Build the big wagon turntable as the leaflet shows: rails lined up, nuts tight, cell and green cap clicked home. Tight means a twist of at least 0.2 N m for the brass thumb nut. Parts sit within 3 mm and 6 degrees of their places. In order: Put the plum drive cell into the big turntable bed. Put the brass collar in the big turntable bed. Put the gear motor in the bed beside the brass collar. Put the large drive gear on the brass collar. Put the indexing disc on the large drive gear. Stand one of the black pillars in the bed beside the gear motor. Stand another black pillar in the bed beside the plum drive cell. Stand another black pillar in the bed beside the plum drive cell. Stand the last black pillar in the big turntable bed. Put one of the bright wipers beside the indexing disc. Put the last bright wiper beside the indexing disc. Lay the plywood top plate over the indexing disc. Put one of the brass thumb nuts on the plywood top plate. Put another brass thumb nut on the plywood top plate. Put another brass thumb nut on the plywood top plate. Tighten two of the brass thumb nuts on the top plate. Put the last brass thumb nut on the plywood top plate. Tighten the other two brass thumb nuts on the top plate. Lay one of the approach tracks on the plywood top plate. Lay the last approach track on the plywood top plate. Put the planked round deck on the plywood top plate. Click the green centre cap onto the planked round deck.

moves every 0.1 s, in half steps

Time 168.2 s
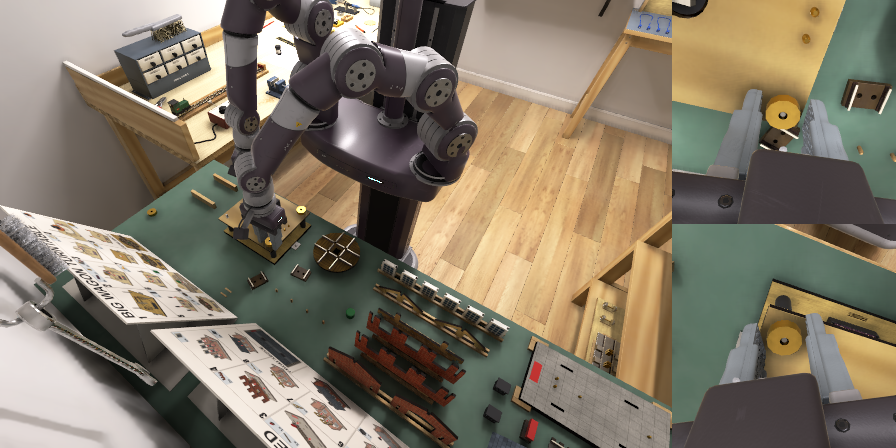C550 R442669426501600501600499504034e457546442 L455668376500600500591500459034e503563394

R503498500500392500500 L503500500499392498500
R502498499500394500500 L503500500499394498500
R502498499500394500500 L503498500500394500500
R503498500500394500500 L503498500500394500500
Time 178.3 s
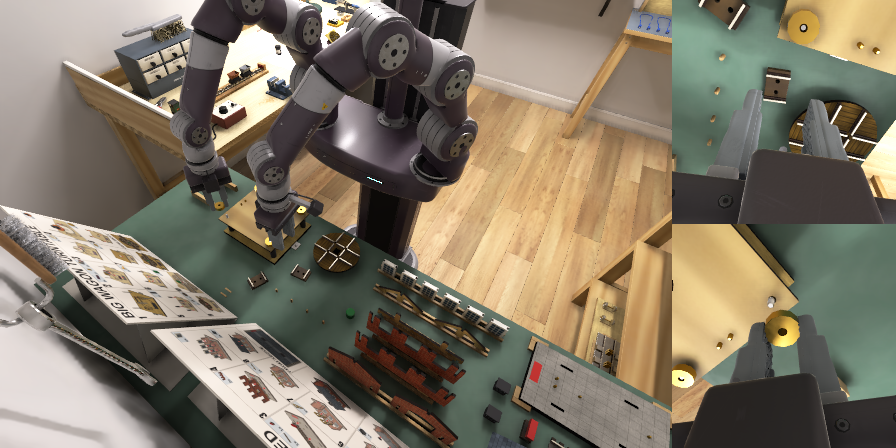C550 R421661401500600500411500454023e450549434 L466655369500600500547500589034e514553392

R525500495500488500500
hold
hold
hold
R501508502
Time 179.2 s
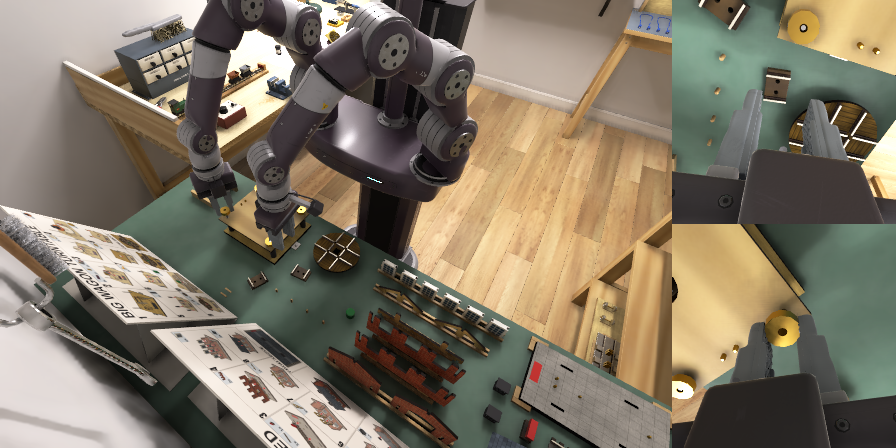C550 R423666401500600500413500451023e450552432 L466655369500600500547500589034e514553392

R503510500
R503506500
R501506502
R501506502
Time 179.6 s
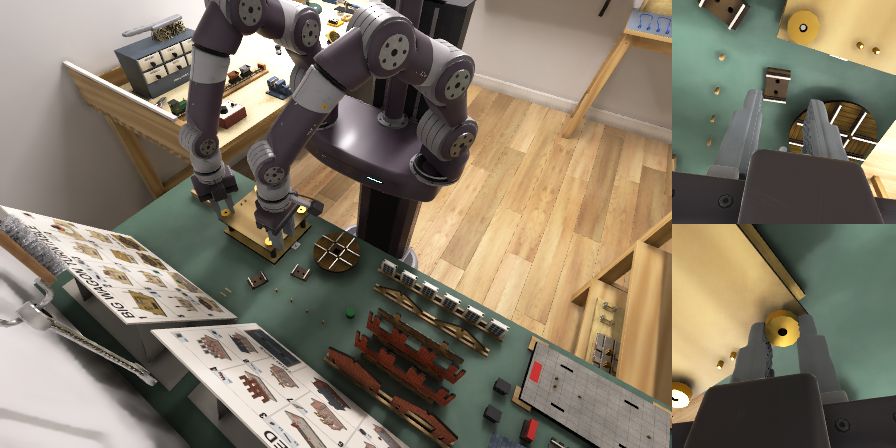C550 R423668401500600500413500451023e449553431 L466655369500600500547500589034e514553392

R503506500
hold
hold
L500500500
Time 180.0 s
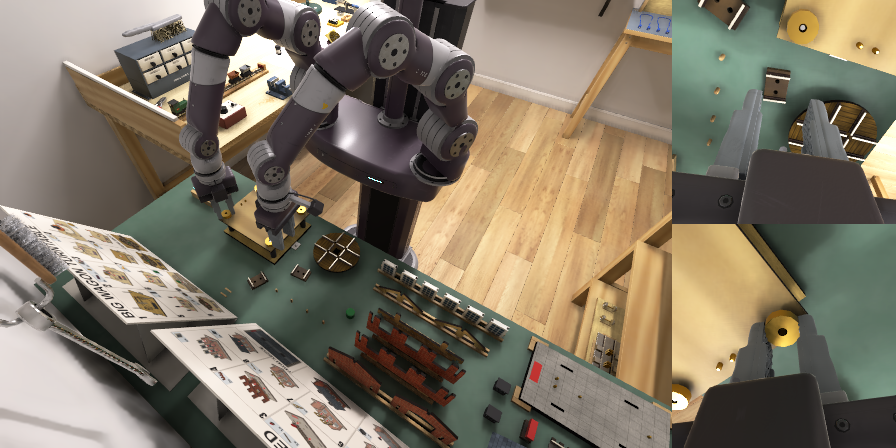C550 R423668401500600500413500451023e449553430 L466655369500600500547500589034e513553392

hold
R503502500500500500513 L503498503500498500500
R503500500 L507498518500486500500
R500496500 L510498536500472500503
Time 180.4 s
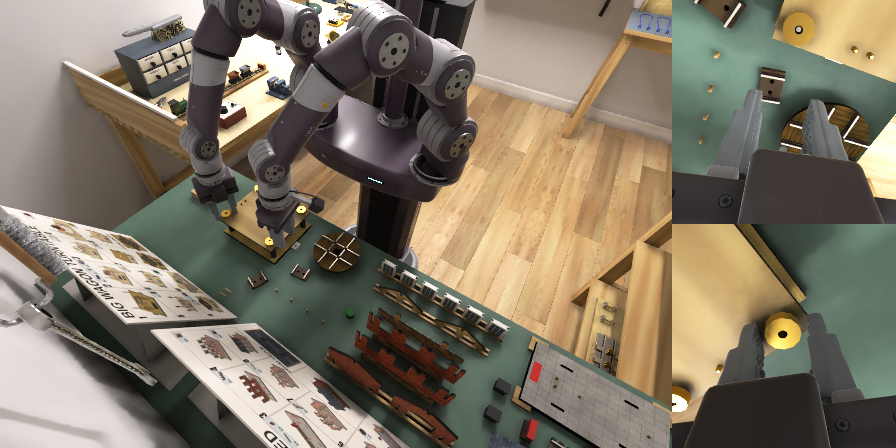C550 R423669401500600500413500451036e449554430 L467656371500600500540500592034e514553393

R501494502 L514496557498458501500
R501494502 L518496571498446501504
R503482500 L521498584500436500500
R503470500500506500500 L523500590502430499500
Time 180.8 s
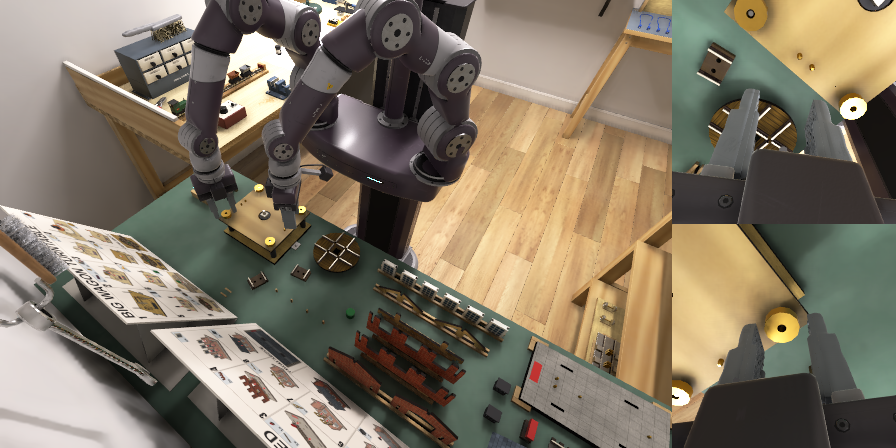C550 R423666401500600500413500451036e449553431 L470655387500600499499501600038e517549400

R504460499500520500500 L521502584502436499500
R505456496500534500503 L519504573500444500500
R506466495500542500500 L512508552501460502500
R505480493500542500500 L510512534503472500500
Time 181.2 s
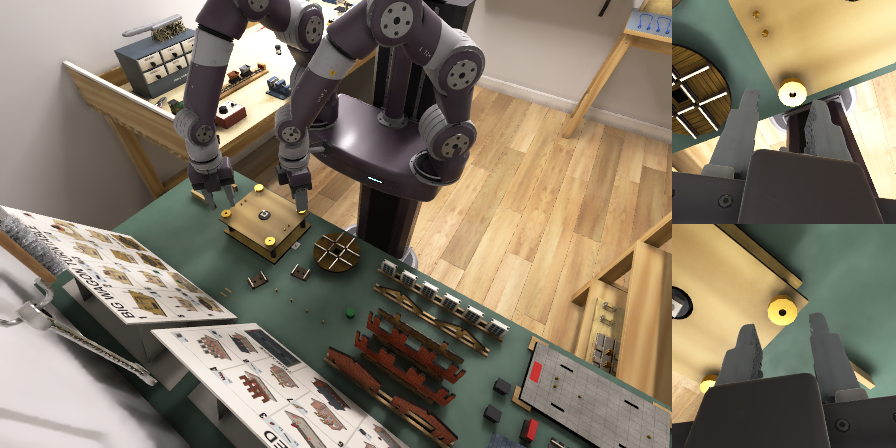C550 R423659400500600500403500475039e453548434 L473657401500600499463501593038e518548408

R505492493502534499500 L506508516
R505498496499524498500
R504498499499512498500 L501500502500500500500
R504498502500504500500
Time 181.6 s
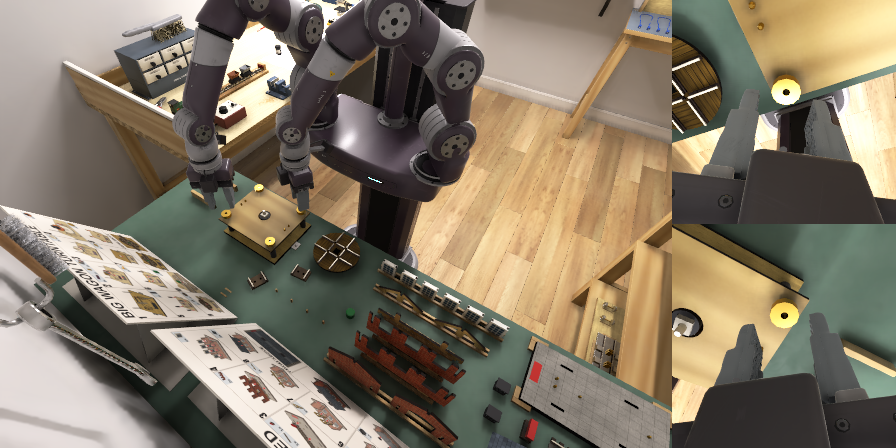C550 R424658399501600500400501490039e453548434 L473658402500600500460500591038e518548408

R501498502
L503498500
R503500500 L503500500
R503510500 L501508502
R501522502 L503520503
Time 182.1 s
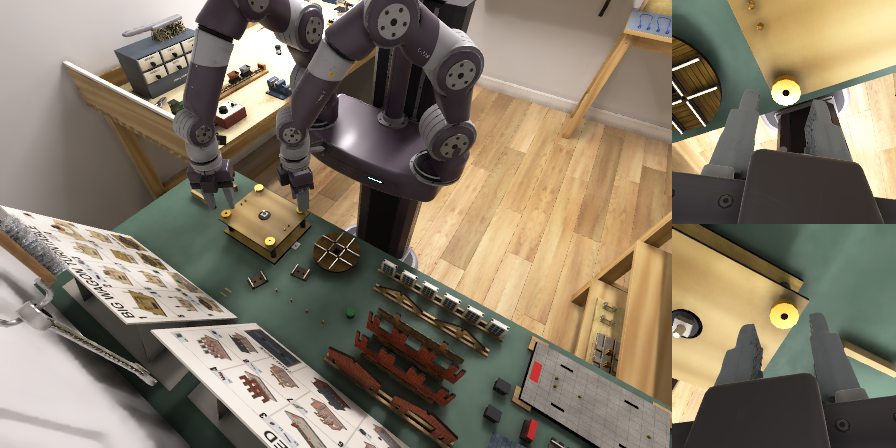C550 R424659399500600500400500490039e453549433 L473659402500600500460500592038e517549408

R501532502 L503530503501500502500
R503536500 L501534502
R503532500 L501530502
R501522502 L503522500500500500500
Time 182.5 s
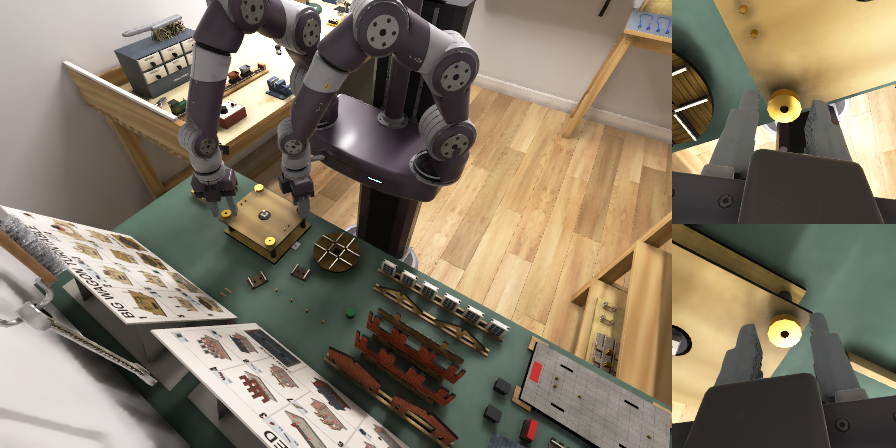C550 R424667399501600500401501490039e450553430 L473666403500600500460500591038e513552408

R501510502 L503510500
hold
R503498500
hold
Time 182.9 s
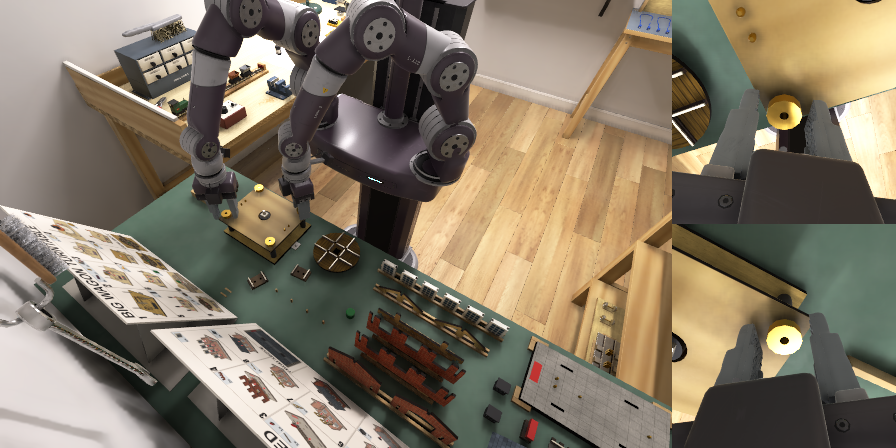C550 R424668400500600500401500490039e449554430 L473667403500600500460500592038e512553408

R503498500500494500495 L503500500500492500496
R502498499501458502500 L501500502500454500500
R502498499501418502500 L501498502500414500500
R503498500500398500500 L503498500500394500500
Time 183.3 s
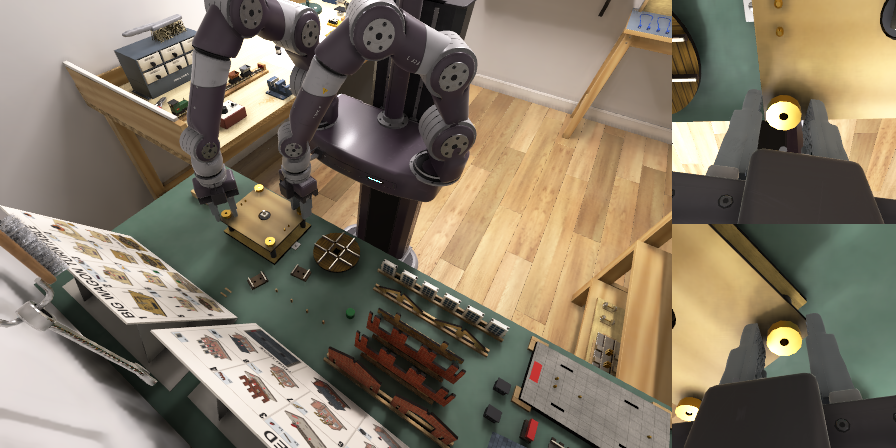C550 R424668399500600500413500451034e449554429 L473667403500600501425500566034e512553408

R501498502500396500500 L503498500498392501500
R501498502498396501500 L503498500498392501500
R503498500498396501500 L501498502500390500500
R503498500501396502500 L501498502500390500500
